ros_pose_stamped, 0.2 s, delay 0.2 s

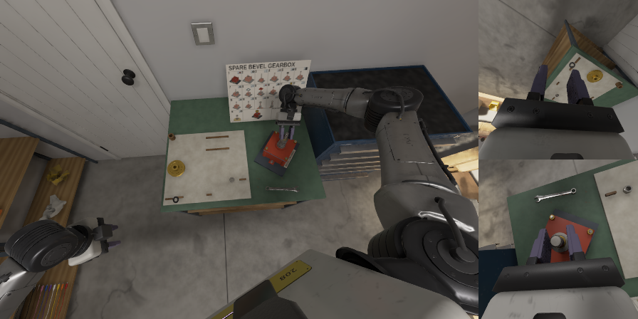R 430 -382 1006, -66 38 -65, 49 87 1, 29. L 360 330 1098, 0 0 -100, 100 -4 0, 36. Base. Head -28 68. Camera 210 -27 1627, 33 -18 -93, -47 -88 0
right_pose: {position: {x: 0.4302, y: -0.3817, z: 1.0064}, orientation: {x: -0.231, y: -0.879, z: -0.109, w: 0.402}}
right_gripper: {position: 0.0289}
left_pose: {position: {x: 0.3601, y: 0.3300, z: 1.0983}, orientation: {x: 0.723, y: 0.691, z: -0.001, w: 0.000}}
left_gripper: {position: 0.0359}
base: {forward: 0.0000, left: 0.0000, turn_left: 0.000}
head: {pan: -0.495, tilt: 1.188}

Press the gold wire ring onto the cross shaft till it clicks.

right_gripper: {position: 0.0149}
left_pose: {position: {x: 0.3602, y: 0.3299, z: 1.0979}, orientation: {x: 0.723, y: 0.691, z: -0.001, w: 0.000}}
head: {pan: -0.492, tilt: 1.188}
